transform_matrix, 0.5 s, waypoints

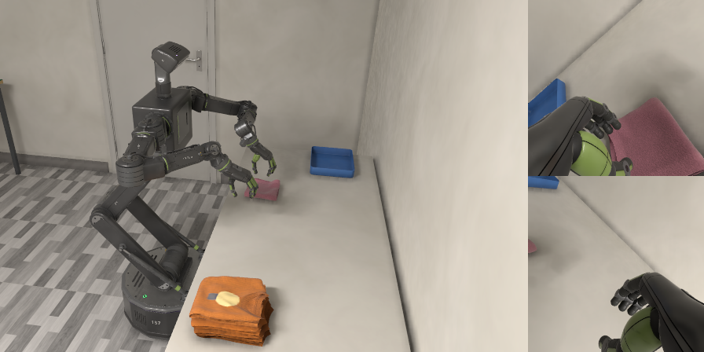R 418 -289 954, 9 2 -100, 98 20 10, 44, tips 15 17 124, 21 76 125, 4 77 125, -12 77 121, -28 79 109. L 446 44 877, -6 -1 -100, -100 -1 6, 43, tips 16 -20 124, 21 -77 125, 4 -79 125, -13 -78 121, -28 -80 110. Base. Camera 671 -1756 1827, -10 88 -47, 99 14 4
right matrix: -0.199 0.976 0.095 0.418 0.980 0.198 0.020 -0.289 0.001 0.097 -0.995 0.954; gripper: 0.044; thumb: 0.015 0.017 0.124; index: 0.021 0.076 0.125; middle: 0.004 0.077 0.125; ring: -0.012 0.077 0.121; little: -0.028 0.079 0.109
left matrix: 0.015 -0.998 -0.057 0.446 -1.000 -0.014 -0.006 0.044 0.005 0.058 -0.998 0.877; gripper: 0.043; thumb: 0.016 -0.020 0.124; index: 0.021 -0.077 0.125; middle: 0.004 -0.079 0.125; ring: -0.013 -0.078 0.121; little: -0.028 -0.080 0.110
base: 0.000 0.000 0.000

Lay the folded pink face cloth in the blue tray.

right matrix: -0.199 0.975 0.095 0.418 0.980 0.198 0.021 -0.289 0.001 0.097 -0.995 0.954; thumb: 0.015 0.018 0.124; middle: 0.004 0.076 0.125; little: -0.027 0.079 0.109
left matrix: 0.039 -0.967 -0.254 0.521 -0.999 -0.035 -0.018 0.032 0.008 0.254 -0.967 0.840; gripper: 0.042; thumb: 0.016 -0.019 0.124; index: 0.021 -0.075 0.125; middle: 0.004 -0.075 0.125; ring: -0.013 -0.077 0.121; little: -0.027 -0.078 0.110
